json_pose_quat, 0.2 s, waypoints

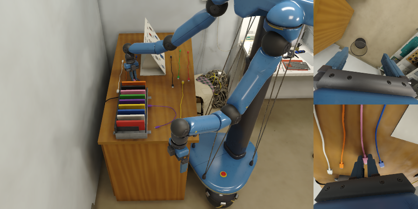R 465 -552 779, -1 26 -97, -100 -4 0, 15. L 565 297 928, 0 0 -100, 0 100 0, 94. Base. Camera 923 887 1915, -30 -67 -68, -91 42 -1
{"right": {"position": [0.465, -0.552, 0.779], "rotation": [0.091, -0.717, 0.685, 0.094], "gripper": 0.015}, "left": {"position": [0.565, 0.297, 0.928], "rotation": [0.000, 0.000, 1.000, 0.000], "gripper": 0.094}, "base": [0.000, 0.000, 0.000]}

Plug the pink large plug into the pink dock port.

{"right": {"position": [0.465, -0.557, 0.793], "gripper": 0.000}}
